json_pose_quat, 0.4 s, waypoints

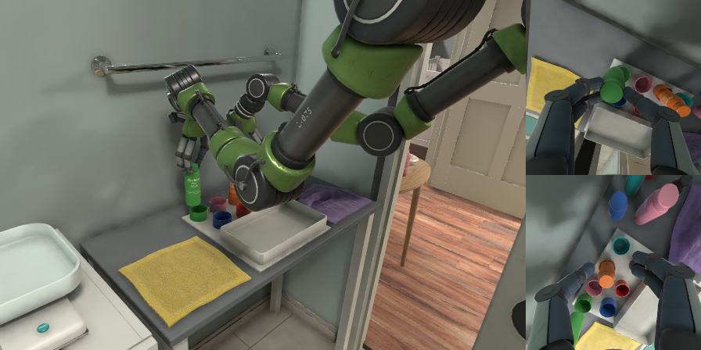R 717 -6 160, 13 -21 -97, -68 -73 6, 52, tips 0 -35 145, 12 35 146, -12 33 147. L 675 189 179, 7 12 -99, 47 -88 -7, 25, tips 0 20 145, 12 -22 147, -12 -21 146. Base. Camera -176 597 581, 72 -55 -41, -59 -81 5
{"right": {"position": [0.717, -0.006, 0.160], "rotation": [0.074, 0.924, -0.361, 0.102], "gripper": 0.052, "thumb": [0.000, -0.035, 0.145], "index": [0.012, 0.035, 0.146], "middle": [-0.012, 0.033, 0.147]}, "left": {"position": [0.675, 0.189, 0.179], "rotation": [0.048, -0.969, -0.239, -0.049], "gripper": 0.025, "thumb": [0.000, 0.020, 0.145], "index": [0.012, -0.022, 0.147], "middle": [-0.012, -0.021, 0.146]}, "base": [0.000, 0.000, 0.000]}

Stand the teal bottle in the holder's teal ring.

{"right": {"position": [0.762, -0.099, 0.163], "rotation": [0.077, 0.924, -0.360, 0.102], "gripper": 0.055, "thumb": [0.000, -0.036, 0.145], "index": [0.012, 0.036, 0.146], "middle": [-0.012, 0.035, 0.147]}, "left": {"position": [0.677, 0.171, 0.174], "rotation": [0.040, -0.968, -0.241, -0.052], "gripper": 0.010, "thumb": [0.000, 0.013, 0.143], "index": [0.012, -0.015, 0.145], "middle": [-0.012, -0.014, 0.145]}}
